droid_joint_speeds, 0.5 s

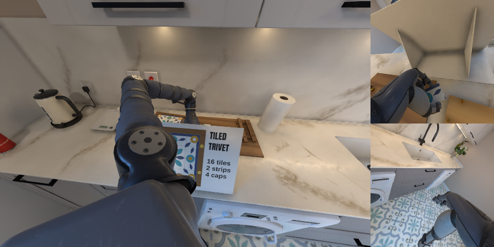R joints 13 62 27 121 68 -103 16, 425 -439 278, 0 0 -100, 100 0 0, 96, tips 15 -12 123, 21 106 124, 4 106 125, -13 107 122, -28 104 102. L joints 78 90 -105 81 129 -88 -99, 285 514 63, -34 -2 -94, -6 100 0, 28, tips 15 -17 124, 14 -74 125, 6 -45 63, -10 -42 56, -22 -42 51. Torso joints 826. Base. Head 66 43. Camera 84 76 602, 30 67 -68, 91 -41 0

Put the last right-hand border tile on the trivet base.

[0.00, 0.01, 0.00, 0.00, 0.01, 0.00, 0.01, 0.00, 0.000, 0.000, 0.000, 0.000, 0.000, 0.000, 0.000, 0.000, 0.000, 0.000, 0.000, 0.000, 0.000, 0.000, 0.000, 0.22, 0.26, -0.24, 0.12, -0.63, -0.40, -0.92, 0.87, 0.000, 0.000, 0.000, 0.000, 0.000, 0.000, 0.000, 0.000, 0.000, 0.000, 0.000, 0.000, 0.000, 0.000, 0.000, -0.003, 0.000, 0.000, 0.000, 0.00, 0.00]
